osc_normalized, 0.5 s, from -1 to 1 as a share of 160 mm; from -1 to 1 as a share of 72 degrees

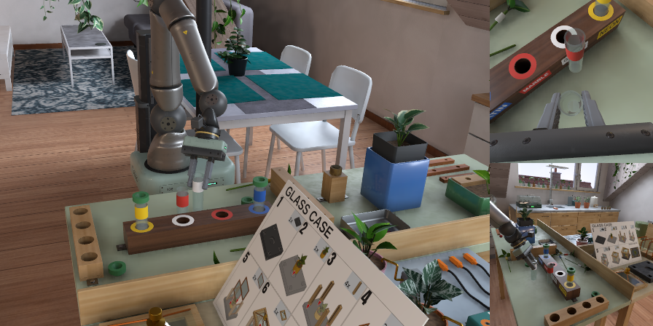R 436 -16 86, 47 -33 -82, -57 -82 1, 30. Camera 1649 -369 711, -85 34 -41, 35 93 4

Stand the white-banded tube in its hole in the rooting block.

[0.048, -0.030, 0.332, 0.000, 0.000, 0.000, 0.55]
